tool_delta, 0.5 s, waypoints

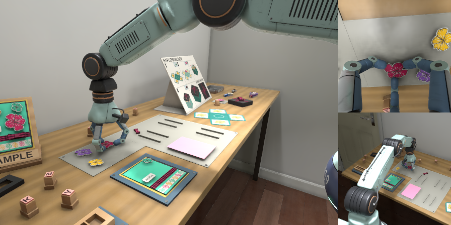R -190 307 590, 0 100 0, -92 0 -39, 40, tips 0 -27 132, 25 14 132, -25 14 132. Base. Camera 308, 1 31 95, 100 -2 0

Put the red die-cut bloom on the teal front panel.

R500500483500500500496t500502499i498499499m502499499 B500500500
